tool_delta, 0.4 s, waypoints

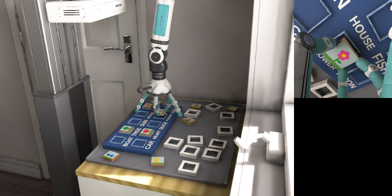R 26 558 1233, 0 100 0, 35 0 94, 46, tips 0 -31 147, 98 -32 140, 18 25 146, -19 25 146, -99 -32 140. Camera 612, -2 37 93, 100 6 0

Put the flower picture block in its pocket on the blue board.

R500500513500500500485t500504499i507498496m501498500r500498500l493497496
